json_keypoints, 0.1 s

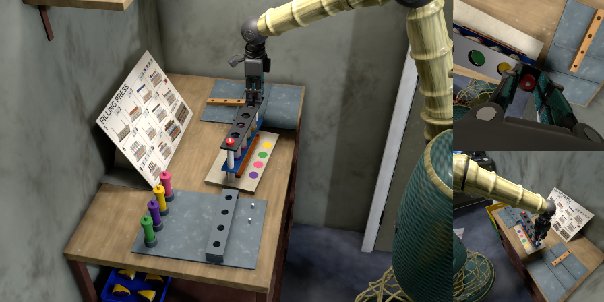R 682 -342 195, 0 0 -100, 3 -100 0, 34. Camera 405 997 1140, 21 -72 -66, -97 -25 -3
{"arm": {"points": [682.4, -342.2, 314.8, 681.3, -315.0, 194.8, 683.2, -368.9, 194.7]}}

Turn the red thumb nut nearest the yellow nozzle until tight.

{"arm": {"points": [683.0, -341.6, 315.4, 671.6, -316.9, 195.5, 694.0, -365.9, 195.4]}}
